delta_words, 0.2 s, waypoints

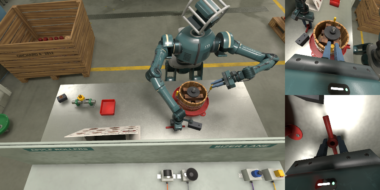R 190 1095 432, 1 100 0, 5 0 -100, 32. L 439 870 637, -83 56 0, -1 -2 100, 12. Base. Camera 1116, -4 84 55, 100 5 0

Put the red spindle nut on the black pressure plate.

R up 12 tipaway 0 close 32 L down 13 close 12 B500500500
